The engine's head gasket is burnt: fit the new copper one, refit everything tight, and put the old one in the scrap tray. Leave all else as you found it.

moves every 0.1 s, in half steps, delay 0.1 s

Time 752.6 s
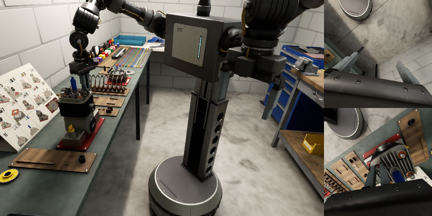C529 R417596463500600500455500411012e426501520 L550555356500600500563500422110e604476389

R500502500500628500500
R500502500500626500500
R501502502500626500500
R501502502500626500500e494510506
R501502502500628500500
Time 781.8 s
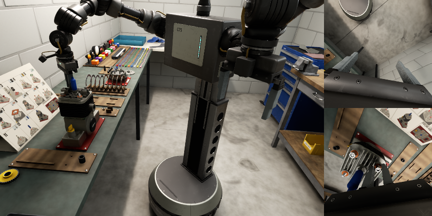C529 R399596464500600500426500567021e425507519 L550555356500600500563500422110e604476389

R500500500500370500500
R500500500500368500500e500498500
R500498500500368500500e498504501
R500500500500370500500e497506503
R501500502500384500500
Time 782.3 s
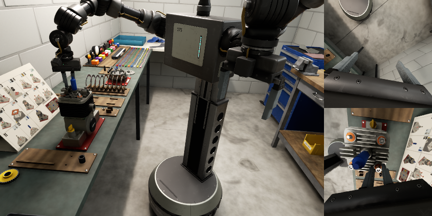C529 R399596464500600500407500463021e424508519 L550555356500600500563500422110e604476389

R500500500500404500479e504492499
R500498500500442500500
hold
hold
R500500500500508500500
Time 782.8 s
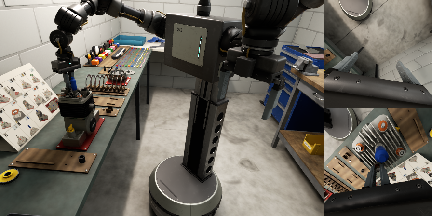C529 R399596464500600500451500413012e425507519 L550555356500600500563500422110e604476389

R500500500500548500500
R500500500500594500500
R500500500500622500500
R501500502500628500500
R501500502500628500500e494514506
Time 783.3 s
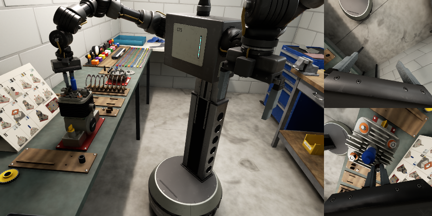C529 R399596464500600500414500449012e423510519 L550555356500600500563500422110e604476389

R501500502500628500500e499504503
R501500502500628500500e500500500
R503500501500626500500e500500500
R503500501500628500500e501498502
R503500501500628500500e501498502
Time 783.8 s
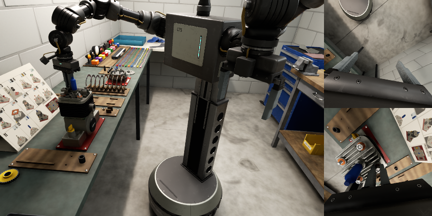C529 R399596464500600500415500553012e423512519 L550555356500600500563500422110e604476389

R503500501500628500500e501500502
R504500501500628500500e499500504
R504500501500628500500e499502503
R504500501499628498500e498502501
R504500501499628498500e500498500
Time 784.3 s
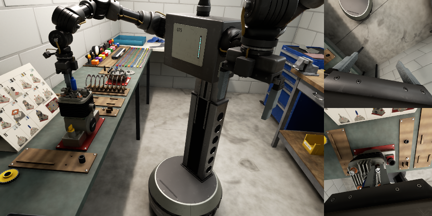C529 R398596464500600500507500600012e423512520 L550555356500600500563500422110e604476389

R504500499500628500500e501500502
R504500499500628500500e500500500
R504500499500628500500e502498499
R504500499500626500500e500502500
R503500497500628500500e500502500
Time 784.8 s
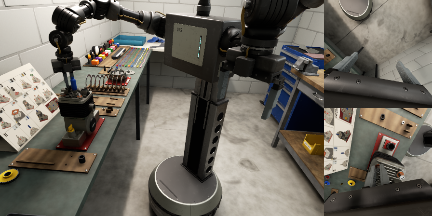C529 R399596465500600500592500539012e423512520 L550555357500600500563500422110e604476389

R501500497500628500500e500500500
R501500497500628500500e501500502
R501500497500628500500e501500502
R501500497500622500500
R499500498500578500500
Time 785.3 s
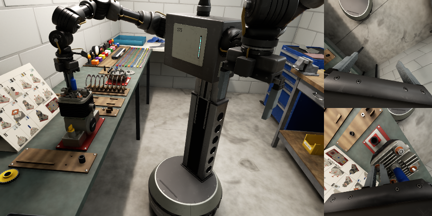C529 R399596464500600500577500436012e423512519 L550555357500600500563500422110e604476389

R499500498498534501500
hold
hold
hold
R499500498500498500510
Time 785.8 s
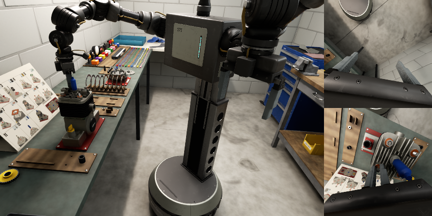C529 R399596464500600500550500413012e422514520 L550555356500600500563500422110e604476389

R499500498500498500509
hold
hold
R501500502500474500500
R501500502500426500500e506482500
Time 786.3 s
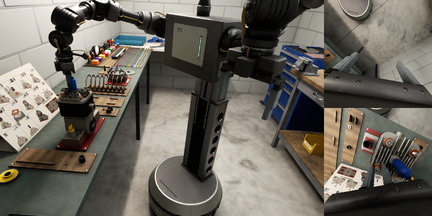C529 R399596464500600500552500414021e422514519 L550555356500600500563500422110e604476389

R500500500500388500500
R500500500500370500500
R502500499500370500500
R500500500500368500500e505486503
R498498501500368500500e503494501
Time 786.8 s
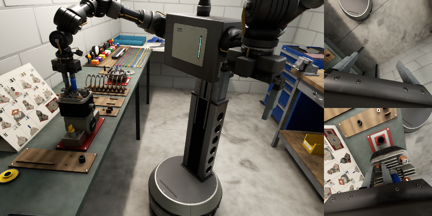C529 R399596464500600500600500504021e424508519 L550555356500600500563500422110e604476389

R501500502500368500500e499500503
R501500502500370500500e499500503
R500500500500368500500
R500500500500366500500e502498499
R500500500500370500500e498504501
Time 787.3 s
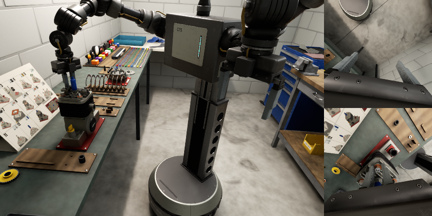C529 R399596464500600500549500587021e424508519 L550555356500600500563500422110e604476389

R500500500500368500500e497506503
R498500501500368500500
R501500502500368500500e500500500
R500498500500368500500e499504503
R500498500500370500500e497506503
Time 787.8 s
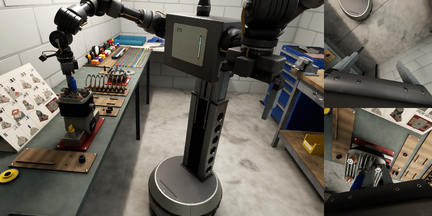C529 R399596464500600500443500582021e424508519 L550555356500600500563500422110e604476389

R500500500500368500500
R500500500500368500500e500498500
R500500500500368500500e498504501
R500500500500368500500e497506503
R501500502500368500500
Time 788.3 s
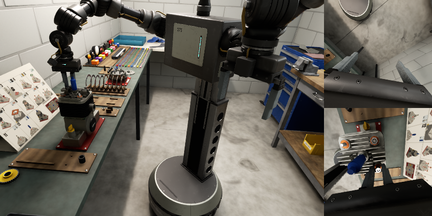C529 R399596464500600500401500485021e424508519 L550555356500600500563500422110e604476389

R501500502500376500500e500498500
R500498500500392500500
R500500500500422500479
R500500500500460500500
hold
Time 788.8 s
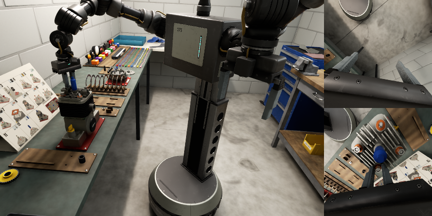C529 R399596464500600500449500414019e425507519 L550555356500600500563500422110e604476389

hold
hold
hold
R500500500499526498500
R500500500499572498500
R500500500500610500500
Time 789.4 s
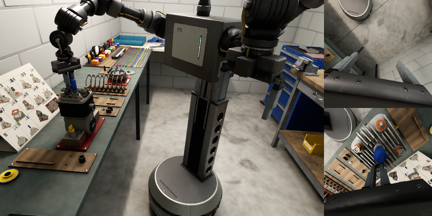C529 R399596464500600500441500419012e425507519 L550555356500600500563500422110e604476389

R500500500500626500500
R501500502500626500500
R501500502500626500500e494514502
R503500501500626500500e500500500
R503500501500626500500e501498502
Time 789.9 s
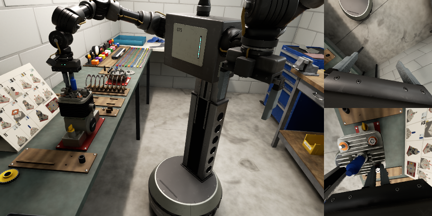C529 R399596464500600500401500511012e422512520 L550555356500600500563500422110e604476389

R503500501500626500500e500502500
R503500501500628500500e500500500
R503500501500628500500e500498500
R503500501500626500500e500500500
R503500501500628500500e500500500
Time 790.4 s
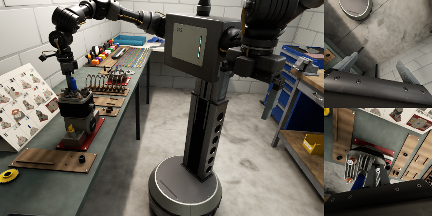C529 R399596464500600500463500593012e422512520 L550555356500600500563500422110e604476389

R503500501500626500500e500500500
R504500499500626500500e500500500
R504500499500626500500e500500500
R504500499500628500500e501498502
R504500499500626500500e501500502
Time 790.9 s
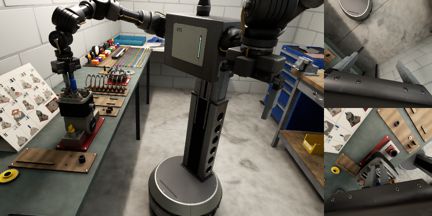C529 R399596464500600500565500576012e422512519 L550555357500600500563500422110e604476389

R502500499500626500500e501500502
R502500499500626500500e500502500
R502500499500626500500e499502503
R501500497500628500500e500500500
R501500497500614500500
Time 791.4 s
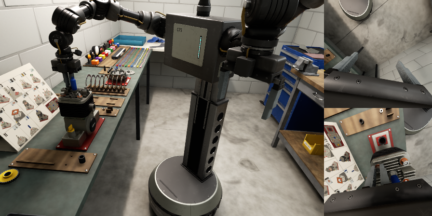C529 R399596464500600500595500468012e422512520 L550555356500600500563500422110e604476389

R501500497500590500500e501500502
R501500497500572500500e501498504
R502500499500566500500
R502500499500552500500
hold
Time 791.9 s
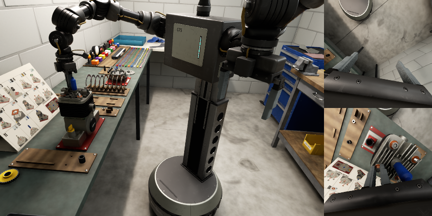C529 R399596464500600500561500421013e422513519 L550555356500600500563500422110e604476389

R502500499500510500500
hold
hold
R502500499499502498510
R502498499497500499507
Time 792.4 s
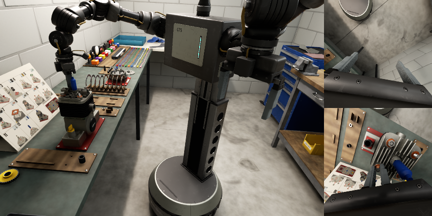C529 R399596464500600500555500416013e422513520 L550555356500600500563500422110e604476389

R500482500
R501464504500492500500e508468506
R508444518500464500500e514436518
R519436540500432500500e510424545
R532450572500408500500e498432583
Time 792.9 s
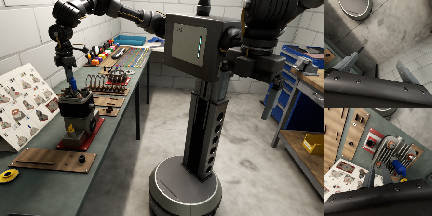C529 R400589466500600500567499426020e423508521 L550555356500600500563500422110e604476389

R544476597500398500500e486454606
R549494610500392500500e484470617
R549500610500392500500
R551510610500390500500
R549522606502392499500
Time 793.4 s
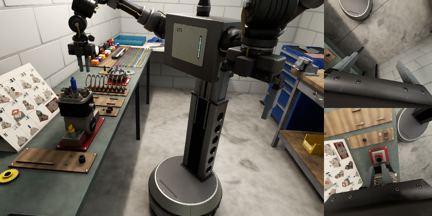C529 R410584490500600500600500505020e421496546 L550555357500600500563500422110e604476389

R545546593502392499500
R537570581502392499503e479546566
R525594557502392499500e473566538
R513608534500394500500e468584517
R507618515500398500500e470588493
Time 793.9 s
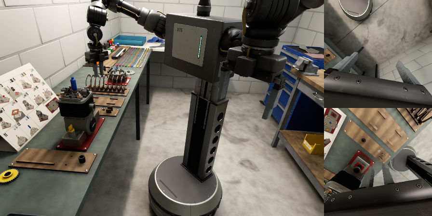C529 R419600510500600500556500583023e417503565 L550555357500600500563500422110e604476389

R503618503500410500500e472596490
R500618500500442500500
R500616500500476500500
R498614501e487592487
R499608503e492592490
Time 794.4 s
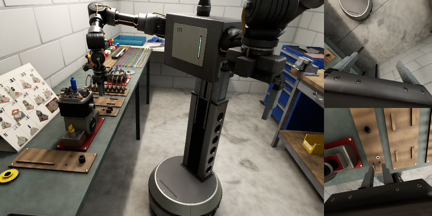C529 R420629511500600501507499600023e410525562 L550555356500600500563500422110e604476389

R501588502
R500562500
R499532498
hold
hold
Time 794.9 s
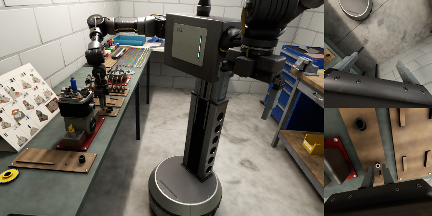C529 R420646511500600501508499600023e410541560 L550555356500600500563500422110e604476389

hold
R500500500
R500508500
R500520500
R498528501
R499528503
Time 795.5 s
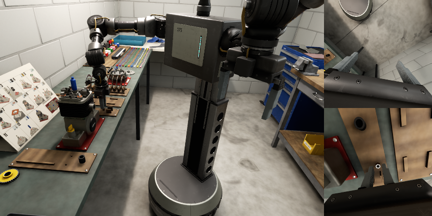C529 R420647511500600500508500600023e410542559 L550555356500600500563500422110e604476389

R501520502
hold
hold
hold
R500500500500500500477
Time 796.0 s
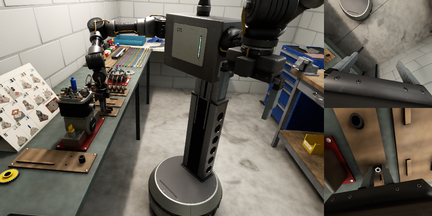C529 R420652511500600500508500600023e410545559 L550555356500600500563500422110e604476389

hold
hold
hold
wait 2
R500480500
R500458500
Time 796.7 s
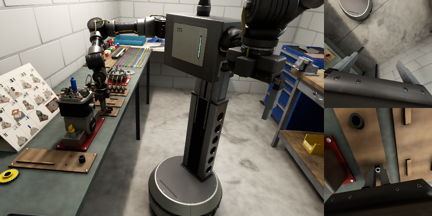C529 R420652511500600500508500600012e410545559 L550555356500600500563500422110e604476389

R500428500
R501408502500498500500e501438516
R500390500500488500500e502422520
R500382500500476500500e507418516
R500380500502452499500
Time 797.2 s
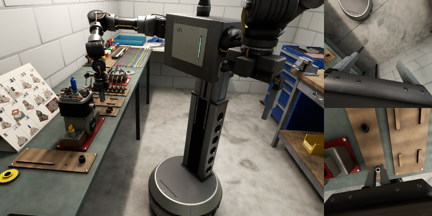C529 R420634511500600500505500600012e410533563 L550555356500600500563500422110e604476389

R500380500502432499500
R500378500502420499500
R500380500500420500500
R501380496500418500500e528410514
R499384490500420500500e534402501
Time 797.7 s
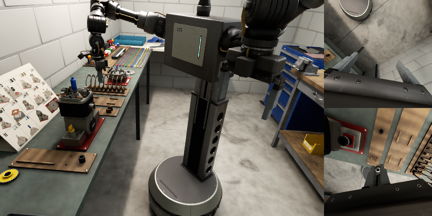C529 R420604511499600500452500588012e413514568 L550555356500600500563500422110e604476389

R499386471502418499500e534408481
R498396448502418499500e535416459
R495422420502418499500e535424427
R490446400500418500500e532442405
R491472387500420500500e526468393
